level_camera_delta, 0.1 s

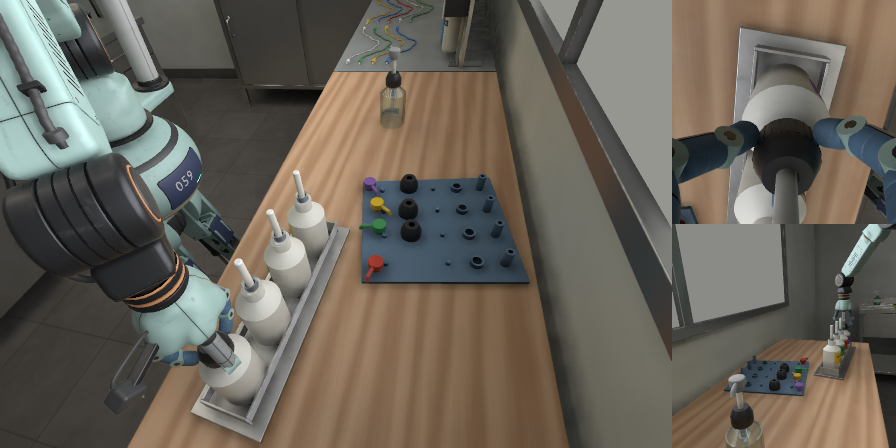R -199 407 170, -1 100 0, -77 0 64, 41, tips 0 -27 147, 26 15 147, -25 15 147. Base. Camera 556, -7 73 68, 100 10 0

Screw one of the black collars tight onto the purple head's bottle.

R499500500500469500513t500493500i505502500m494503500
